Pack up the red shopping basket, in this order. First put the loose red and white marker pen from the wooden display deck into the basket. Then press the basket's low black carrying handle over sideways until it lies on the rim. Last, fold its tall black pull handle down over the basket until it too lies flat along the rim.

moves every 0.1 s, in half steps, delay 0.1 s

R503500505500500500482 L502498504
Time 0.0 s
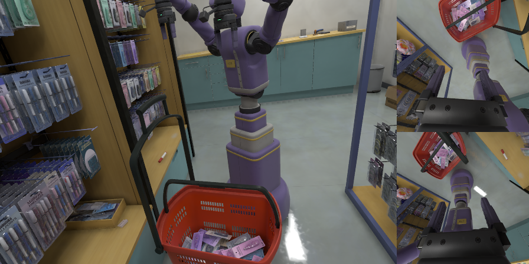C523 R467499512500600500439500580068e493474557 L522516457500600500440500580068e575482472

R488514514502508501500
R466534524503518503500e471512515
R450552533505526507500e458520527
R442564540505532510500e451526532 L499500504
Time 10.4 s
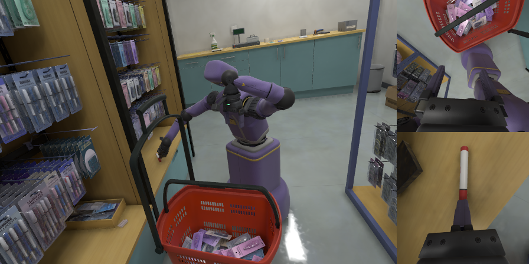C523 R400690599452579539583526549000e462616599 L522589457500600500439500580068e571568457

R539472497
hold
hold
R503498500500500500540
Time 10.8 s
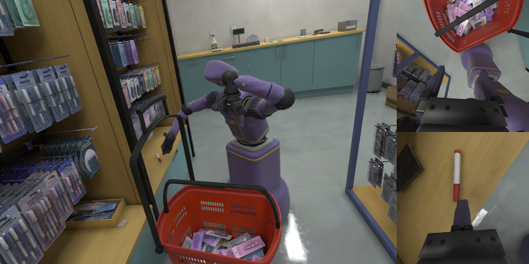C523 R407685598452579538583526549000e464611607 L522589457500600500439500580068e571568457

R503496500500500500540
R502496501500500500540
R502498501500500500540
R503498500500500500530
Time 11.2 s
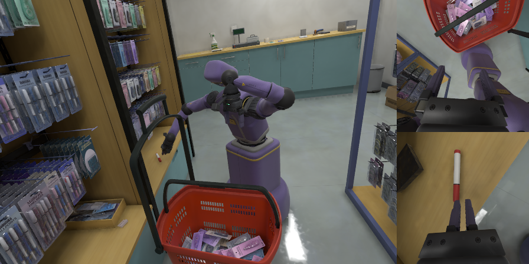C523 R407684598453579538583526549016e464610607 L522589457500600500439500580068e571568457

hold
R500498500
R483508501503490497500
R462518501508480491500
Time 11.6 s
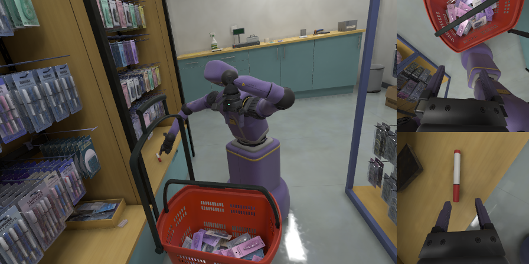C523 R407685598453579538583525550046e464611606 L522589457500600500439500580068e571568457

R458524503509476487500
R464524506509476487500
R475520505507484492500
R485520503
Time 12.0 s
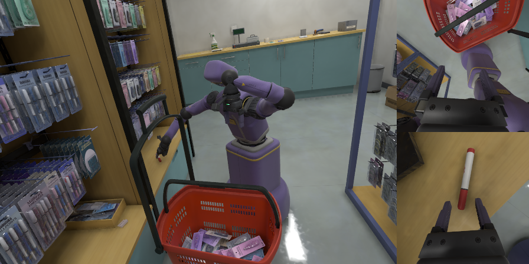C523 R398691599454581536575514564046e461617597 L522589457500600500439500580068e571568457

R492520503
R499518502
R503510500
hold
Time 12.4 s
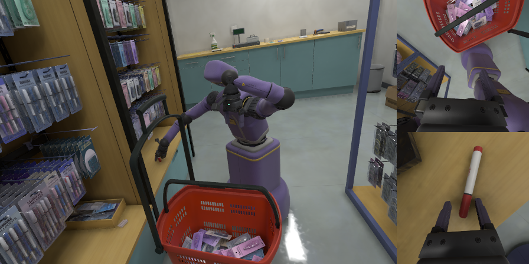C523 R396696600454581535574514565046e461622591 L522589457500600500439500580068e572568457

hold
R503496500500500500460
R504496501500500500460
R506496500500500500460
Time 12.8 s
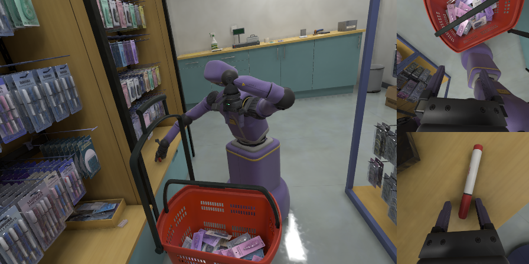C523 R396696600454581536574514565046e461622591 L522589457500600500439500580068e572568457

R503496500500500500468
R503496500
hold
hold
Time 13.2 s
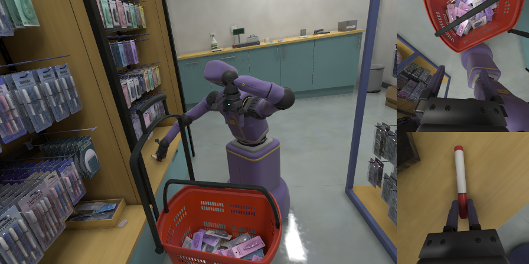C523 R396696600454581536574514565017e461622591 L522589457500600500439500580068e571568457

R511480499
R520460499
R539450497
R559450493
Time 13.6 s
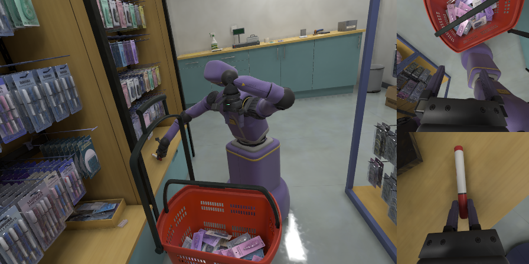C523 R397692600454581536574514565017e461617597 L522589457500600500439500580068e571568457

R548466494500500500500
R523486498
hold
hold
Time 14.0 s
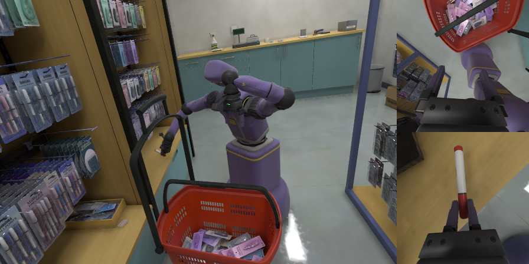C523 R406685599454581535574514565017e464610607 L522589457500600500439500580068e571568456

hold
hold
R529498470494502498500
R558496439485504495500
R571492430482506493500
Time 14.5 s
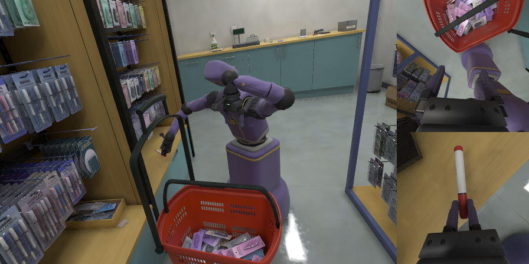C523 R408685596455582534575514565017e464609607 L522589457500600500439500580068e571568457

R577490426481508491500
R579490423480508493500
R579490423481506494500
R580488426482506493500
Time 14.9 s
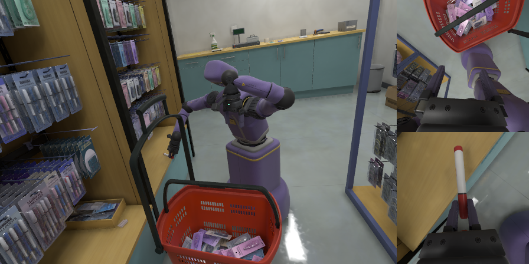C523 R425683580460588524579519558017e465608609 L522589457500600500439500580068e571568457

R580486426481506491500
R582484426480506493500
R582484426480506493500e488514477
R581482427478506492500
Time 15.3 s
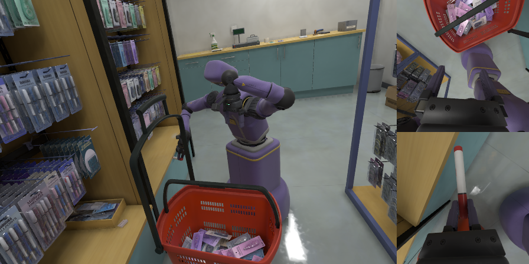C523 R443680564466593513582523552017e464610608 L522589457500600500439500580068e571568457

R580480426478504492500
R579480423478504492500
R576478421478506492500
R572476417477506490500
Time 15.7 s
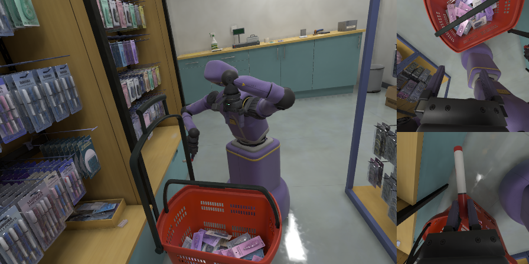C523 R460676548472596500586525545017e462615601 L522589457500600500439500580068e571568457

R566476414477506490500
R559474411478506492500
R551472407477508493500e497528418
R542472402477508493500
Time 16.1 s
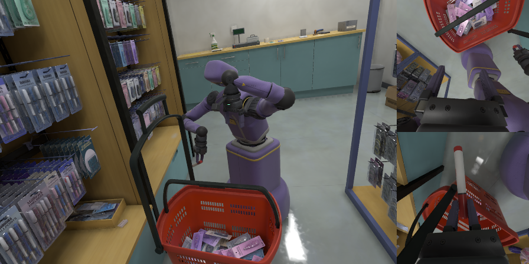C523 R475671529478596485590526536017e461624587 L522589457500600500439500580068e571568457

R534472400477508493500
R524474396477508493500
R512476394477506496500
R499484397477506499500
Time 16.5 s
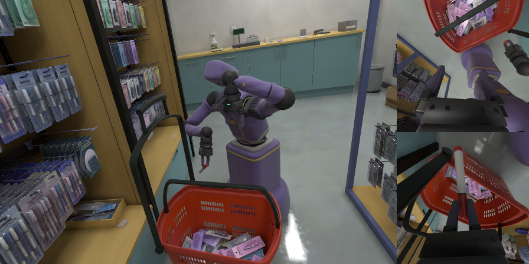C523 R483665507482594471593526526017e463628568 L522589457500600500439500580068e571568457

R490494404480508499500
R488512419481508497500
R488530434484510497500
R489554451487510497500
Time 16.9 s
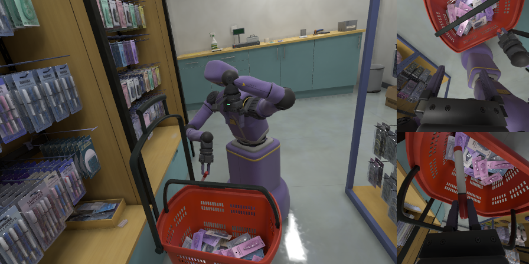C523 R482665486482590460595527517017e467629556 L522589457500600500439500580068e571568457

R491574461490510494500
R492590469492512491500
R494598476494514489500
R493600481494514489500
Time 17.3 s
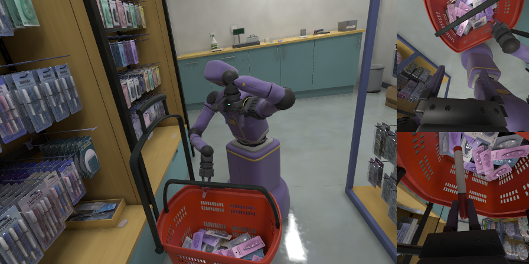C523 R480681476483588455597522507017e474634551 L522589457500600500439500580068e571568457

R490600484495516488500
R492592488495516488500
R494580495494516489500
R499564504495516490500
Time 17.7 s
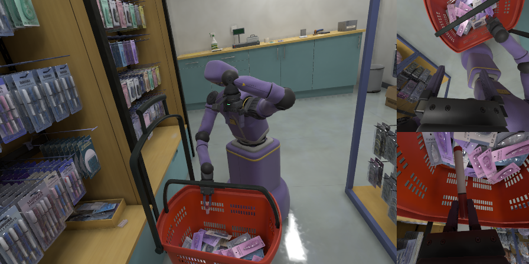C523 R479705471487588454599511493017e488638542 L522589457500600500439500580068e571568457

R501546511497514495519
R500524513498508499500
hold
hold
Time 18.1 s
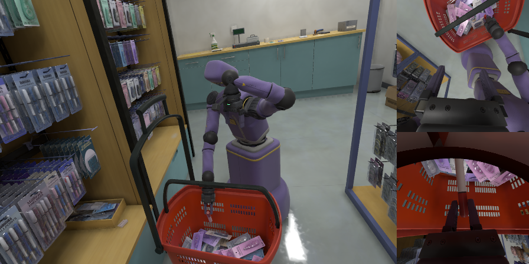C523 R479714471487587453599507485034e496636535 L522589457500600500439500580068e571568457

hold
hold
hold
hold
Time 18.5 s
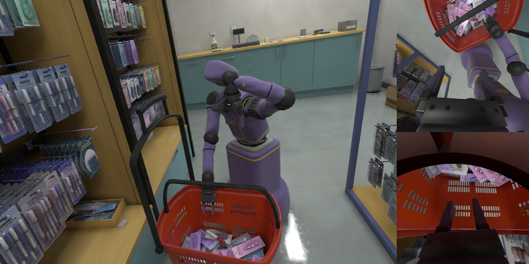C523 R478714471487587453599507485036e496636535 L522589457500600500439500580068e571568457

R503494505
hold
R499478502499496502500
R499458502502492504500e442512545
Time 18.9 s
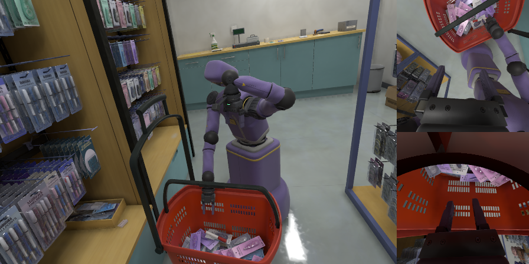C523 R478714471487587453599507486036e494637537 L522589457500600500439500580068e571568457

R503440505502488507500e434502546
R506426511502484510500e435488539
R507412517504484511500
R510402522505484512500
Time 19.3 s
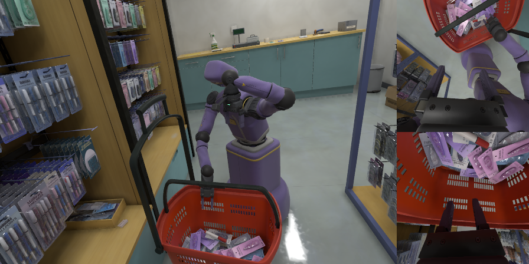C523 R479702472486587453599513494036e482637545 L522589457500600500439500580068e571568457

R509398523504484514500
R508396525504484514500
R506402529506486511500
R507408535508488509500
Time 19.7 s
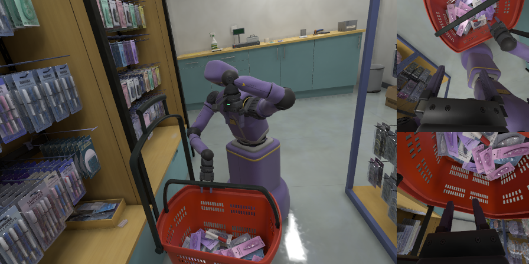C523 R480680477482587453597523506036e471631552 L522589457500600500439500580068e571568457

R509426545509488508500
R510448556512490505500 L500498503500500500482
R512468571514492502500 L492512501499508502500
R512488587517492502500 L476536498497520503500
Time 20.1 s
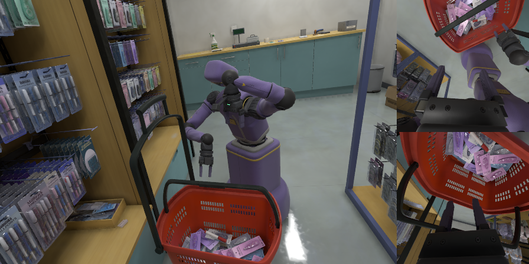C523 R482663488481589458595528517036e463624558 L522590457500600500440500580066e571569456

R507506599520492501500 L464552493497528503500
R499518605523492501500e483488562 L464556490499532502500
R487524607523492504500e485484569 L465556488499534502500
R477524607523492507500 L468554488496534502500
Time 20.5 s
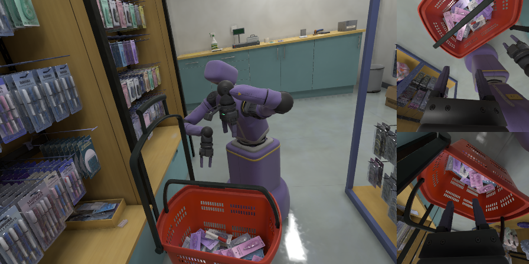C523 R482665510482594470593527526036e459621572 L514601455499600499459500591050e568572454

R466526603523492507500 L471554488496534499500
R458528601523492507500 L471554488496536499500
R449528596526492507500 L471554488497536500500
R442526592525494508500 L474554488497534500500
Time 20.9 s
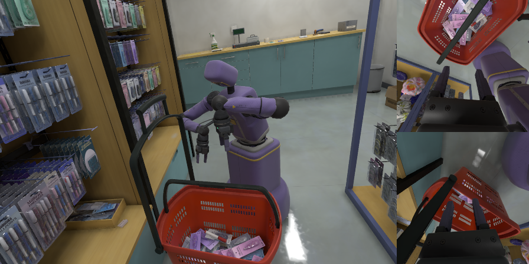C523 R475670529478596482590527535036e458618586 L508612452499600497481502598050e564575453

R433522587525494508500 L474558488496534499500
R430522585525494508500 L474560488496536499500e469518497
R425520581522494508500 L475564489496534499500e470516498
R423518577522496508500 L478568489496532499500
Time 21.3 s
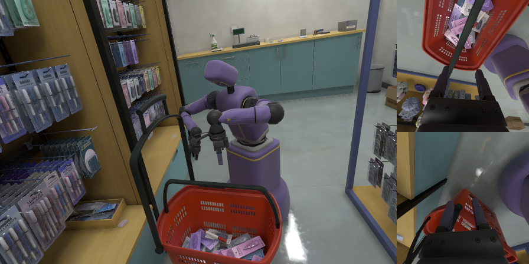C523 R459676550472596500586525545036e461610603 L501627448499600496511504599050e557581451

R422516575522496508500 L484564491497526500500
R422516575520494507500 L490554494497518500500
R443510557515496507500 L494536498497510500500
R476502524
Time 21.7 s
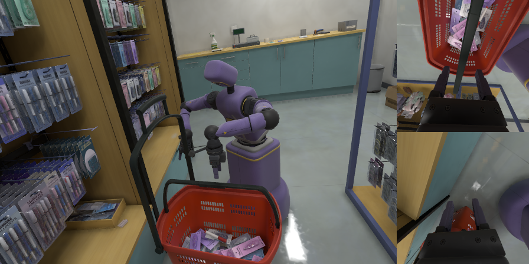C523 R443680564467594512583522552036e463607607 L498639447500600494527506596050e554585451

R496498505502500501500
hold
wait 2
R502500501
R500502500 L504498501
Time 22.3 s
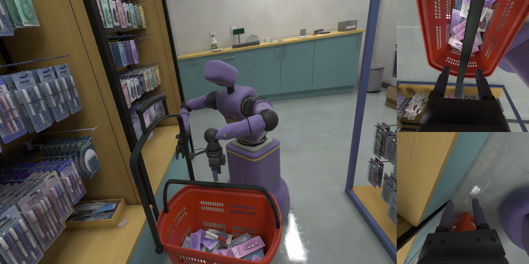C523 R440680567466593514582522553036e464606608 L497641446499600493528507596050e554585451

R500500500
hold
hold
L502502501
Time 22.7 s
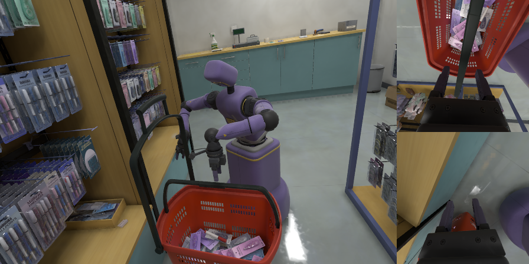C523 R440681567466593514582522553036e463607608 L498641446499600493528507596050e554585451

L500524500500504500500
L500552500500506500500
L503568500500506500500
L506570505e486524501
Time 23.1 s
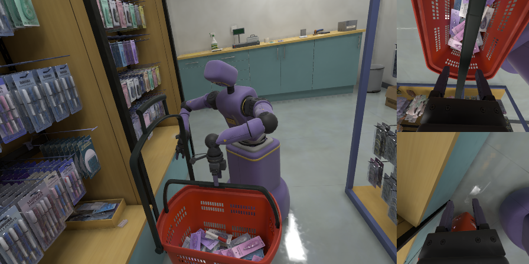C523 R440681567466593514582522553036e463607608 L497649446499600494531506595050e553588451

L514550533503500500500
L523524562505500497500
L530518576505500497500
L530524576505500497500
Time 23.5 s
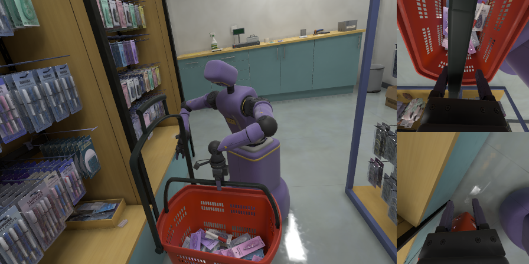C523 R440681567466593514582522553036e463607608 L500659455501600496532504595050e553591451

L528532572505500497500
L526538570505500497500
L525544566505500497500
L524550561505500497500
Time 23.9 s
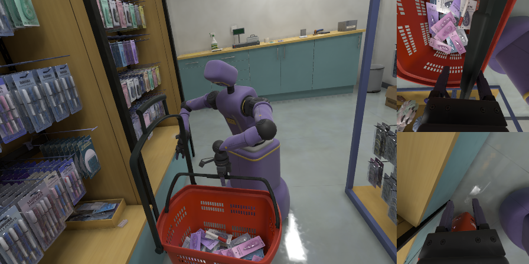C523 R440681567466593514582522553036e463607608 L506668473503600500532499595050e551597451

L523556556504500498500e472532508
L519560551504500498500
L517564544504500498500
L516566540
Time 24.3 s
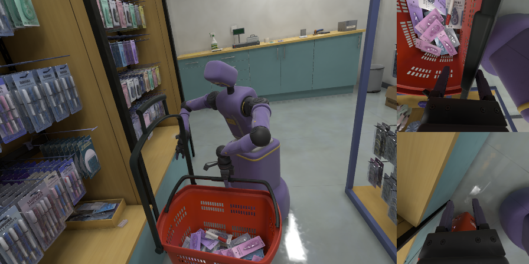C523 R440681567466593514582522553036e463607608 L510680483505600502532496595050e547603452

L514560530
L510548522
L505526512
L503508505
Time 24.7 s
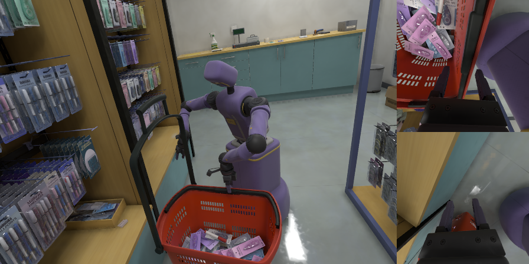C523 R440681567466593514582522553036e463607608 L512693489505600503532496595050e543612456

L503500500
hold
hold
hold
L484466494509490502500
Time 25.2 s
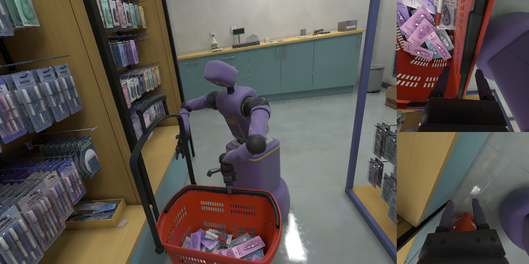C523 R440681567466593514582522553036e463607608 L512693489505600503532496595050e543613456

L467434490517482504500
L459416489519478506500e514452483
L456408486520474507500e516450485
L456404486522474508500
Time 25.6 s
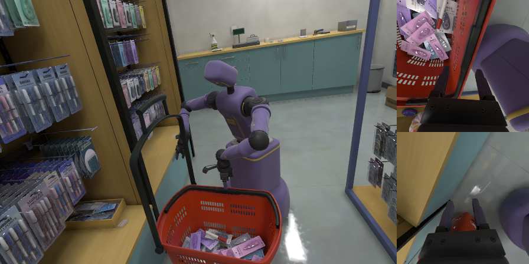C523 R440681567466593514582522553036e463607608 L506681487501599513521487597050e546606453

L456402486522474511500
L458402488522474511500
L459402486522474511500
L461400484522474511500
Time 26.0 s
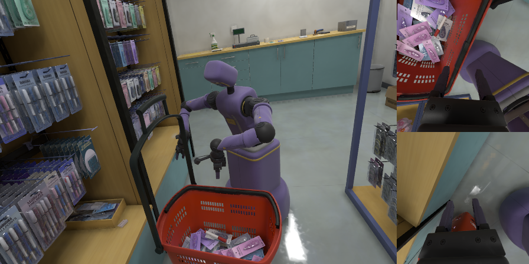C523 R440681567466593514582522553036e463607608 L495657484488595529501471596050e552596451

L461398484522476511500e506470500
L463398484522476511500e506472500
L465398483524476512500e502474501
L465398483525476511500
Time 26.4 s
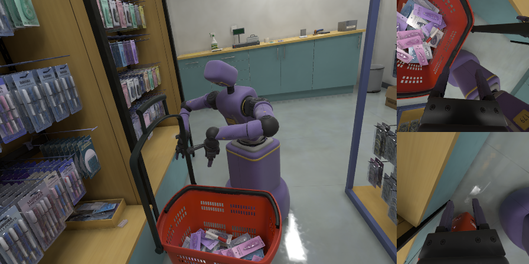C523 R440681567466593514582522553036e463607608 L487635480474588541487455588050e555589450

L465396483524476512500
L468396483524476512500
L469396481524476512500
L469394481525476514500
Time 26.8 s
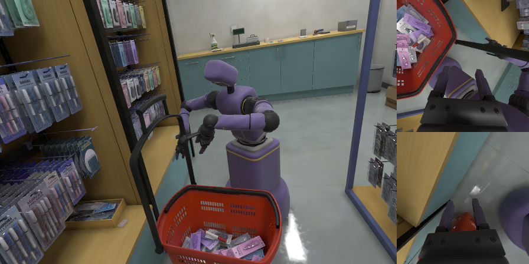C523 R440681567466593514582522553036e463607608 L480616476460578548477441577050e555586451

L469394481525476514500
Re497502497 L469396481525476514500e482474508
L470396482527476515500e484470510
L470396482527476515500
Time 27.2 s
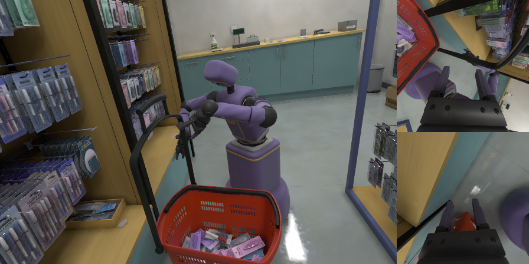C523 R440681567466593514582522553036e463607608 L472590471442562553471424558050e552579452

L470396482525476514500
L468402483525476514500
L466404484525476514500
L465410488525476514500
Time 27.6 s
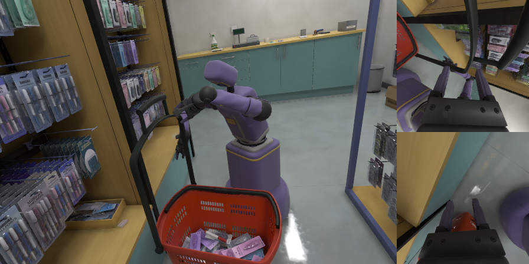C523 R440681567466593514582522553036e463607608 L466571467429548552470413540050e548575454

L461422493524478512500
L459440496519480511500
L462456501515484510500
L479476503510490506500
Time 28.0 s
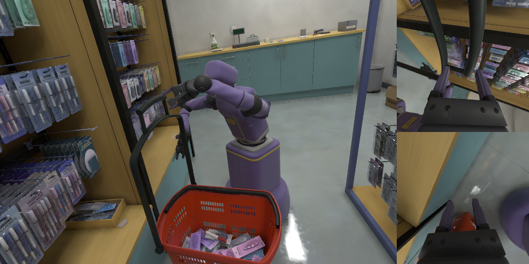C523 R440681567466593514582522553036e463607608 L457555465418533546473406520050e541569459

L496492502
hold
hold
hold
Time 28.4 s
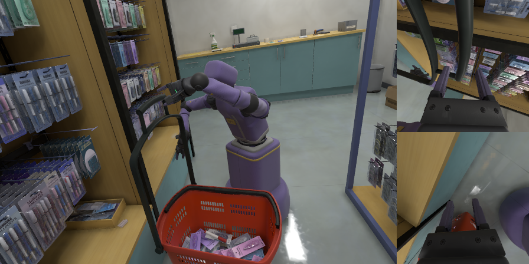C523 R440681567466593514582522553036e463607608 L454551465415529544475404515050e539568460

hold
hold
L504500501
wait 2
L474506515503494497500
L444514528507490495500
L433520535505490497500e453496533
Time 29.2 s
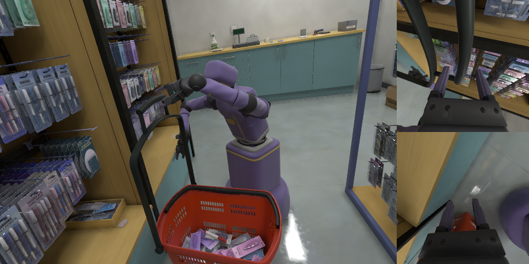C523 R440681567466593514582522553036e463607608 L447553467414529542473404511050e534568462

L443522533501492498500
L469512521
hold
hold
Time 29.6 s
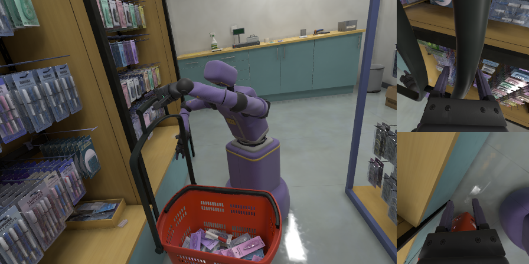C523 R440681567466593514582522553036e463606608 L438556472413530539471405510050e529567466

L506500502499498502474
hold
hold
hold
